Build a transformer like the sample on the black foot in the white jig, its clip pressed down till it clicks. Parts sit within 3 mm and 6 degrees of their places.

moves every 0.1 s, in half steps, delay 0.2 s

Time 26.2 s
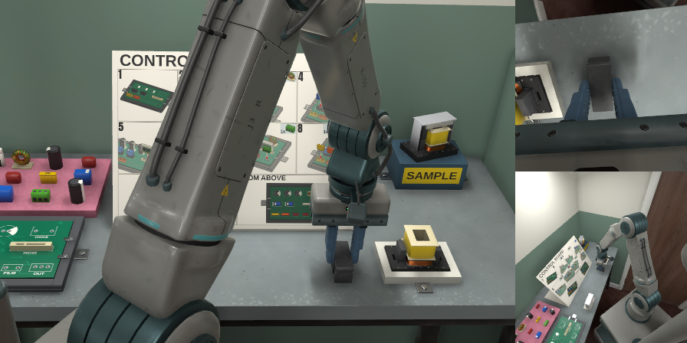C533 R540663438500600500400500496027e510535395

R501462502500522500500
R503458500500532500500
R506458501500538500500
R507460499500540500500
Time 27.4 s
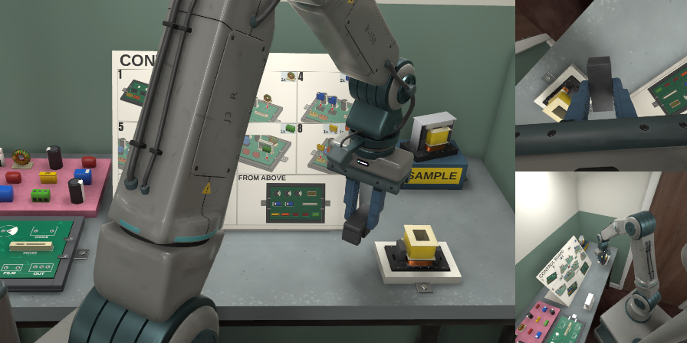C533 R547644439500600500419500559027e502530388

R538492505500540500500
R539496507500542500500
R539498504500542500500
R541498506502540499500
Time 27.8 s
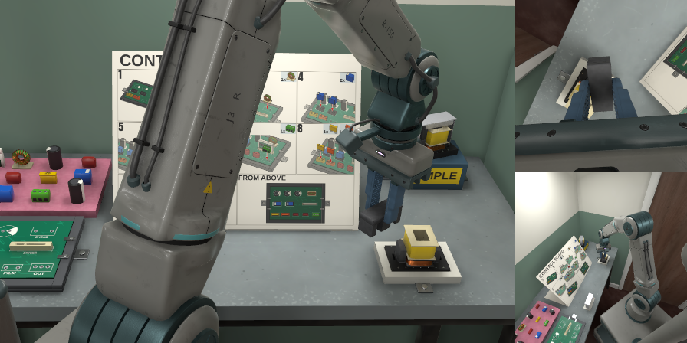C533 R554642440500600500439500579027e504531390

R541500503502540499500
R539500504500540500500
R539502504500542500500
R539504504500540500500
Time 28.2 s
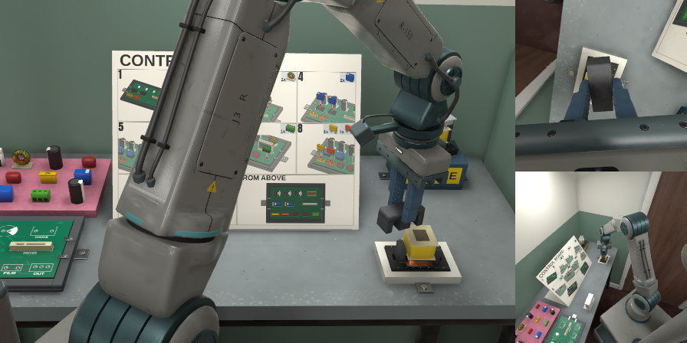C533 R562642441500600500464500593027e507533394

R534510504502536499500
R525518503502530499500
R515518503500520500500
R506510501
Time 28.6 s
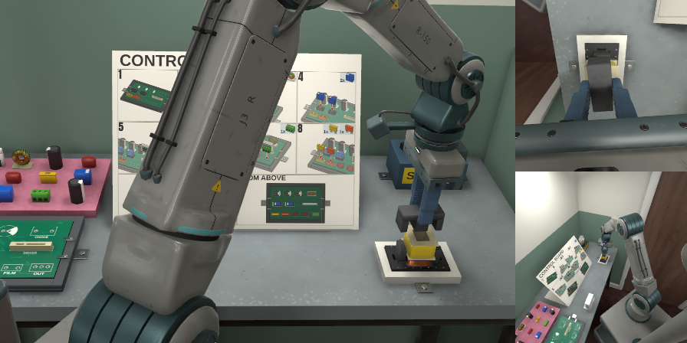C533 R569644442500600500490500599027e510537398

hold
R499498498
hold
R500500500
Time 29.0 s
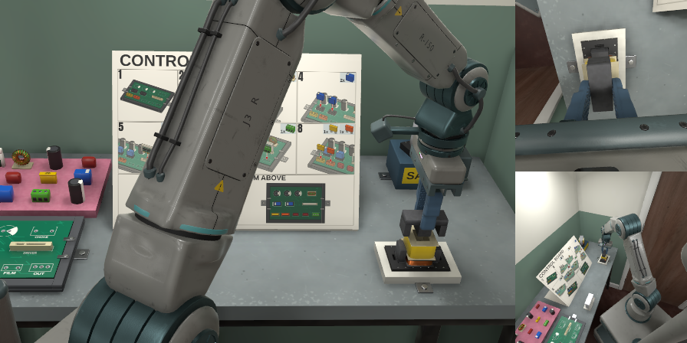C533 R570646442500600500496500600027e511538400

R500504500
R500510500500500497500
R500514500
R499516498
R499518498
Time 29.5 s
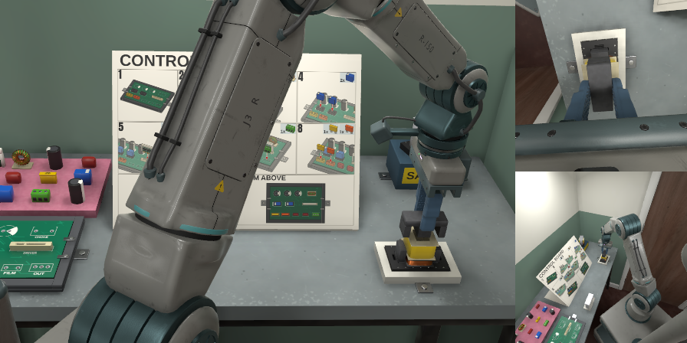C533 R570647442500600500496500600027e511539400

R500522500
R500520500
R500514500
R500506500
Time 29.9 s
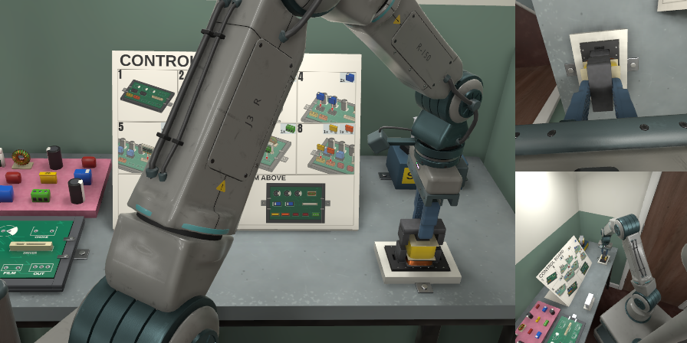C533 R570651442501600500496500600027e512540402

R500502500
hold
hold
R500502500500500500529
hold
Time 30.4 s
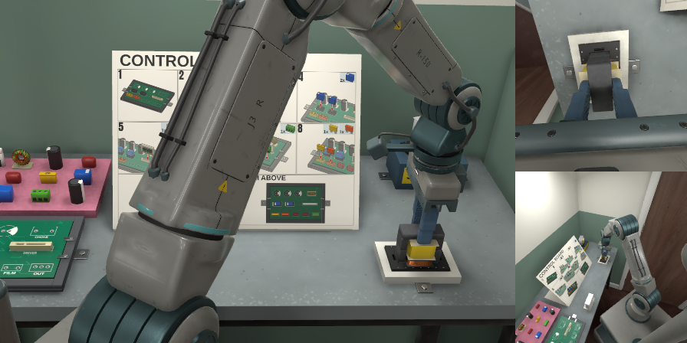C533 R570653442501600500496500600027e513541402

hold
hold
R497488500
R496466498
R475452497
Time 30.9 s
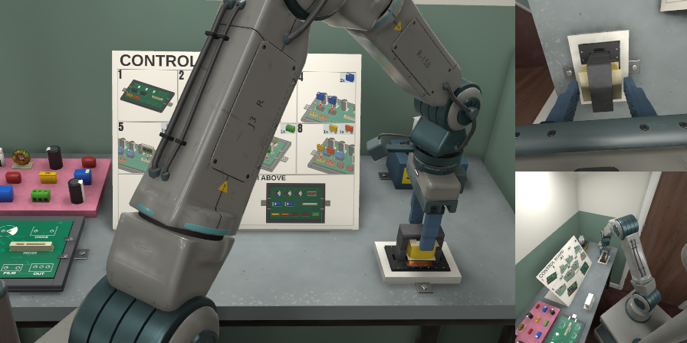C533 R570653442501600500496500600056e513541403

R438452493
R404466490
R388478485
R387490484
